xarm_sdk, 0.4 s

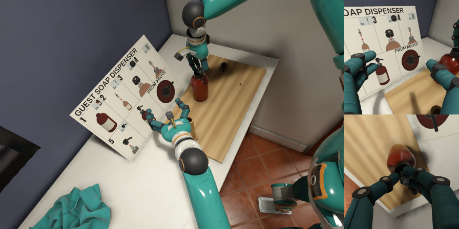R 443 -448 194, 1 -10 -100, 56 -82 9, 9, tips 0 -12 146, 12 10 146, -12 18 147. L 563 -270 208, 41 -88 -24, -91 -42 -1, 84, tips 0 51 145, 12 -50 147, -12 -50 147. Base. Camera 431 97 765, 16 -51 -84, -98 -3 -17
right.set_servo_cartesian([443.5, -448.3, 193.6, 175.0, 2.5, 34.2])
right.set_gripper_position(60)
right.move_thumb(0.0, -12.2, 145.8)
right.move_index(11.5, 10.1, 146.2)
right.move_middle(-11.5, 17.6, 146.9)
left.set_servo_cartesian([563.1, -269.7, 208.0, -177.3, -75.9, -67.7])
left.set_gripper_position(569)
left.move_thumb(0.0, 51.4, 145.5)
left.move_index(11.5, -50.2, 146.5)
left.move_middle(-11.5, -50.1, 146.6)
base.move(0.0, 0.0, 0.0)

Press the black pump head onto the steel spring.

right.set_servo_cartesian([433.8, -472.7, 235.0, 174.9, 2.4, 27.3])
right.set_gripper_position(317)
right.move_thumb(0.0, -32.3, 145.6)
right.move_index(11.5, 30.6, 146.2)
right.move_middle(-11.5, 32.3, 146.5)
left.set_servo_cartesian([563.0, -269.8, 208.2, -177.3, -75.9, -67.7])
left.set_gripper_position(576)
left.move_thumb(0.0, 52.4, 145.4)
left.move_index(11.5, -51.1, 146.5)
left.move_middle(-11.5, -51.1, 146.5)
base.move(-0.2, 0.0, 0.0)
